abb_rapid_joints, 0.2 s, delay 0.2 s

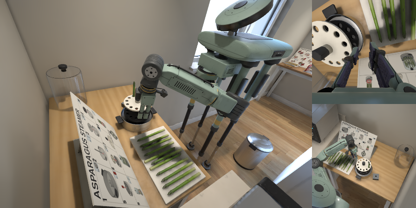R joints -66 103 69 95 -116 -102 -20, 695 95 1000, 0 -20 -98, 29 94 -19, 26. Torso joints 605. Base. Camera 925 543 1423, -45 -67 -59, -87 47 12
MoveAbsJ [-66.3,103.2,69.4,95.4,-115.7,-101.9,-19.8], vmax, fine, tool0;
g_MoveTo 26.2;
Set_torso [604.5];
Set_base [0.0,0.0,0.0];

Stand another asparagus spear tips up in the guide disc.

MoveAbsJ [-63.8,105.7,74.8,94.6,-111.7,-103.9,29.2], vmax, fine, tool0;
Set_torso [605.7];
Set_base [0.1,0.0,0.0];
